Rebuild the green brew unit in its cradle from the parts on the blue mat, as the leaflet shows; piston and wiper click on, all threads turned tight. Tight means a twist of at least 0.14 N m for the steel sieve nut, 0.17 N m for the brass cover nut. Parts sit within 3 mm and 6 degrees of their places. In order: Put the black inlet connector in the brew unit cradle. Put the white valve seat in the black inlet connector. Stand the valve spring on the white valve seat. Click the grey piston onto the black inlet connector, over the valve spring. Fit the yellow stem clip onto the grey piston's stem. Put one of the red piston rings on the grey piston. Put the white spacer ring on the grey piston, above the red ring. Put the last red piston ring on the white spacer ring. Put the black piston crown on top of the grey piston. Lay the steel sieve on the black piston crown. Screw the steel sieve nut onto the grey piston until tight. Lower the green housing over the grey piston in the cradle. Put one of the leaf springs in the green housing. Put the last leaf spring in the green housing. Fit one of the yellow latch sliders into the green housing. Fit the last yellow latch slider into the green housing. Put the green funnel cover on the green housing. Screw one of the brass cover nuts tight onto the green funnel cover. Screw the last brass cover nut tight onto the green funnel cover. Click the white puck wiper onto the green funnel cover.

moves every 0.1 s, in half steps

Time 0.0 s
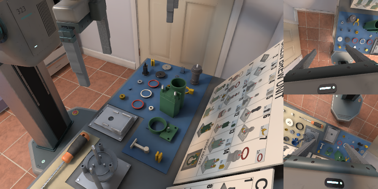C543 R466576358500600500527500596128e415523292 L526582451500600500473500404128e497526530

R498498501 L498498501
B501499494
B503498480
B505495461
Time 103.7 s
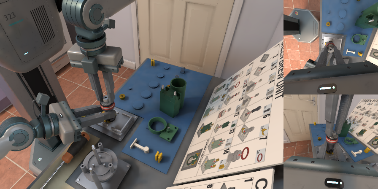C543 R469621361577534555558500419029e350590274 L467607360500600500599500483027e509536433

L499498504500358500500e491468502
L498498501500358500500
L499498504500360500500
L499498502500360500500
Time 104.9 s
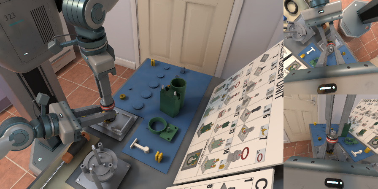C543 R469621361577534555558500419029e350590274 L467607360500600500445500584027e503518434

L499498504
hold
hold
L499498504500500500486
hold
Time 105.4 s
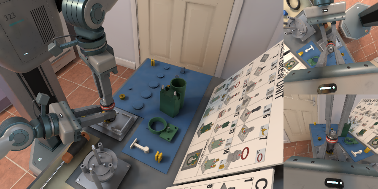C543 R469621361577534555558500419029e350590274 L467607360500600500441500581027e502518434

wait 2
L499498502
hold
L499498502498500499490
hold
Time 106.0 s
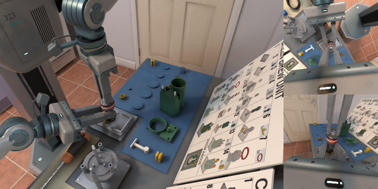C543 R469621361577534555558500419029e350590274 L467607360500600500441500581019e502518434

hold
hold
L499498502500544500500
L499498502500590500500
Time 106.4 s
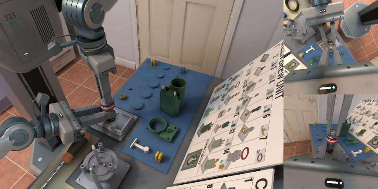C543 R469621361577534554558500419029e350590274 L466607360500600500450500587019e503518434

L499498502500626500500
L501500502500638500500
L501498502500640500500
L499498502500640500500
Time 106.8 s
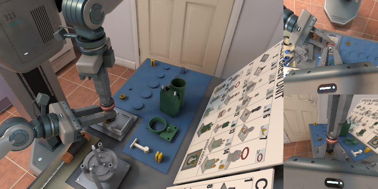C543 R469621361577534555558500418029e350590274 L467607360500600500516500599019e506525434

L499498502500640500500e513534499
L499498502500640500500
L499498502500640500500
L499498502500640500500
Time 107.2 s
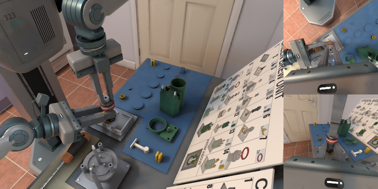C543 R469621361577534555558500418029e350590274 L467607360500600500582500557019e508530434

L499498502500640500500
L499498502500640500500
L499498502500640500500
L499498502500640500500e507528498
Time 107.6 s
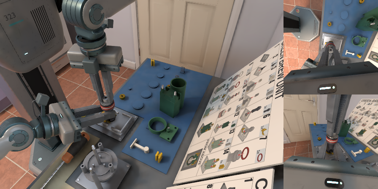C543 R469621361577534555558500418029e350590274 L467607360500600500595500470019e509536433

L499498502500640500500
L499498502500640500500
L499498502500640500500
L499498502500640500500
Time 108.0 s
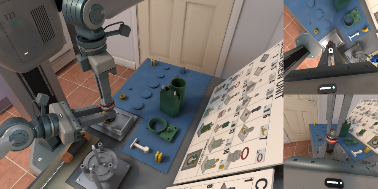C543 R469621361577534555558500418029e350590274 L467607360500600500544500410019e510541433

L499498502500640500500
L499498502500640500500
L499498502500640500500e501518496
L499498502500640500500
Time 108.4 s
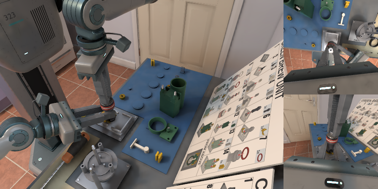C543 R469621361577534555558500418029e350590274 L467607360500600500466500406019e511545432

L499498504498642499500
L499498504498642499500
L499498504498640499500
L499498502501640498500
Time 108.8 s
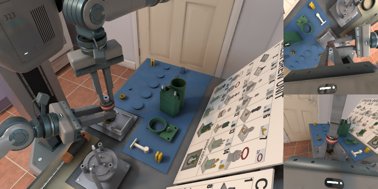C543 R469621361577534554558500419029e350590274 L467607360500600500408500460019e511548432

L499498502501640498500
L499498502501634498500
L499498502500596500500
L499498502500552500510
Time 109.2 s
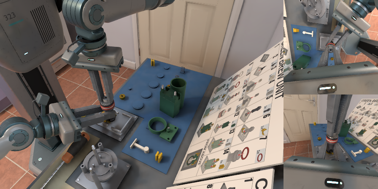C543 R469621361577534555558500418029e350590274 L467607360500600500404500527019e511551431

L499498502500518500508
hold
L499498504
L499498504498492499500
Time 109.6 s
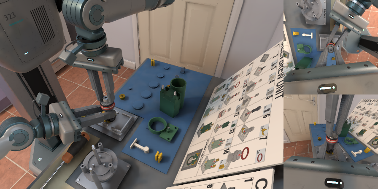C543 R469621361577534555558500419029e350590274 L467607360500600500405500531027e511551431

L499498504498454499500
L499498502498412499500e499486502
L499498502500378500500
L499496502500364500500
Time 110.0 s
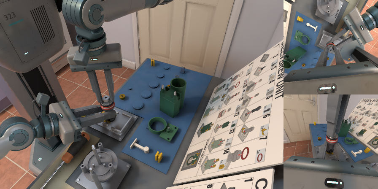C543 R469621361577534555558500419029e350589274 L467607360500600500401500483027e511549432

L499498504500360500500
L499498504500360500500
L499498504499360502500
L499498502499360502500e499480504
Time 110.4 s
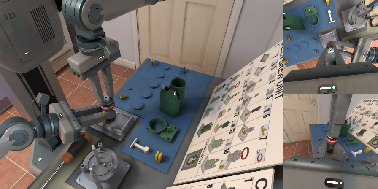C543 R469621361577534555558500419029e350589274 L467607360500600500444500417027e511546432

L499498502498360501500
L499498502500360500500
L499498504500360500500
L499498504500360500500
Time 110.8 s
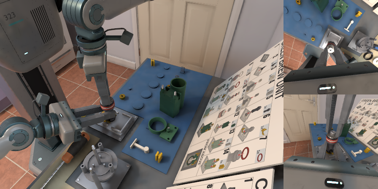C543 R469621361577534555558500419029e350590274 L467607360500600500511500401027e510543432

L499498504498360499500
L499498502498360499500e495474503
L499498502500360500500
L499498502499360502500
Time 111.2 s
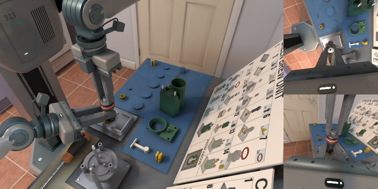C543 R469621361577534555558500419029e350590274 L467607360500600500585500448027e510538433

L499498504500360500500
L499498504498360499500
L499498504498360499500
L499498502498360499500e491468502
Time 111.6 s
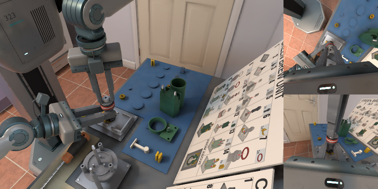C543 R469621361577534555558500419029e350590274 L467607360500600500599500516027e509534433

L499498502500360500500
L499498502500360500500
L499496504500360500500
L499496502498360499500
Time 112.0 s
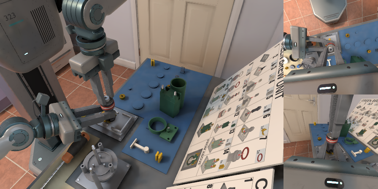C543 R469621361577534555558500419029e350590274 L467607360500600500548500587027e507528434

L499498504500360500500
L499498502500360500500
L499498504500358500500e482458499
L499498502498366499500
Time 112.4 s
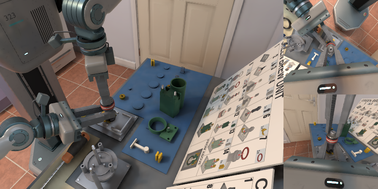C543 R469621361577534555558500419029e350590274 L467607360500600500480500598027e505522434

L499498504498404499500
L499500504
L499500504500482500500
hold
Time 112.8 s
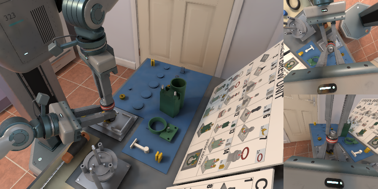C543 R469621361577534555558500419029e350590274 L467607360500600500441500581027e503518434

L499498502
L499498502500500500486
hold
hold
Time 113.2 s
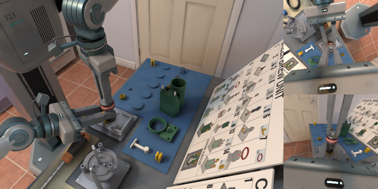C543 R469621361577534555558500419029e350590274 L467607360500600500441500581019e503518434

hold
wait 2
L499498502500546500490
L499498502500590500500
L499498502500626500500
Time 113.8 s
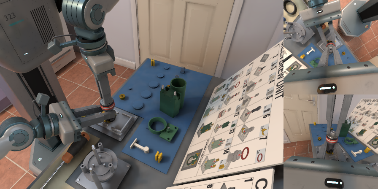C543 R469621361577534555558500418029e350590274 L467607360500600500458500591018e503520434

L499498502500636500500
L499498502500640500500
L499498502500640500500
L499498502500640500500
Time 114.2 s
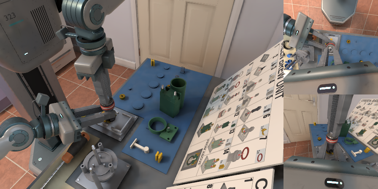C543 R469621361577534555558500418029e350590274 L467607360500600500536500593018e506527434

L499498502500640500500
L499498504500640500500e511532499
L499498502500640500500
L499498502500640500500
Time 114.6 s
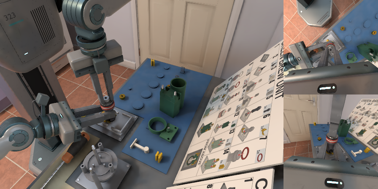C543 R469621361577534555558500418029e350590274 L467607360500600500588500548018e508533434

L499498502500640500500
L499498502500640500500
L499498502500640500500
L499498502500640500500
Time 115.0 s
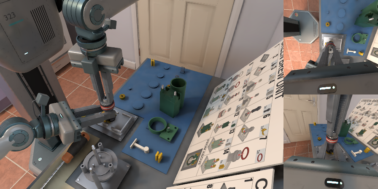C543 R469621361577534555558500418029e350590274 L467608360500600500592500461018e510538433

L499498502498642499500e503522497
L499498502498642499500
L499498502498640499500
L499498502500640500500
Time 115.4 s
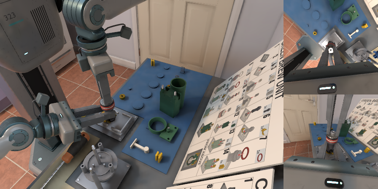C543 R469621361577534554558500418029e350590274 L467608360500600500535500406018e510542433

L499498502500640500500
L499498502500640500500
L499498502498640499500
L499498502498640499500
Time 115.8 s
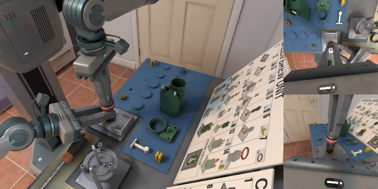C543 R469621361577534554558500418029e350590274 L467608360500600500466500406018e511546432

L499496502498640499500
L499496502498640499500e501512498
L499496502500640500500
L499498502500640500500
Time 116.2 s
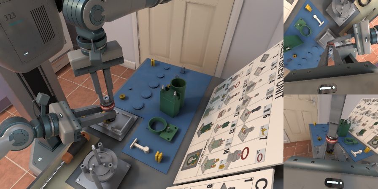C543 R469621361577534554558500418029e350590274 L467608360500600500405500469018e511549432

L499498502498634499500
L499498502498596499500
L499496502498552499510
L499496502500518500508
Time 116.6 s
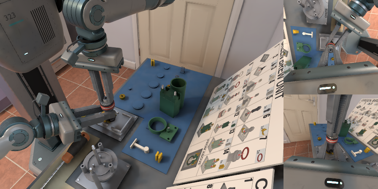C543 R469621361577534554558500418029e350590274 L467608360500600500404500529027e511551431

hold
hold
L499500504500492500500
L499498504498456499500
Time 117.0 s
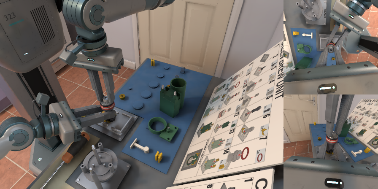C543 R469621361577534555558500419029e350590274 L467607360500600500405500531026e511551431

L499498504498412499500
L499498504500378500500
L499498504500364500500
L499498502500360500500
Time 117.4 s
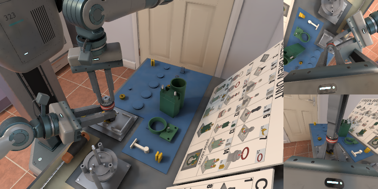C543 R469621361577534555558500419029e350590274 L467607360500600500401500483026e511549432

L499498502500360500500e498478501
L499498502500360500500
L499498504500360500500
L499498504500360500500
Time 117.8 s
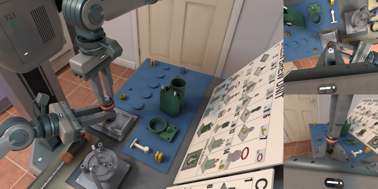C543 R469621361577534555558500419029e350590274 L467607360500600500444500417026e511545432

L499498504498360501500
L499498502498360501500
L499498502498360499500
L499498502500360500500e496476501
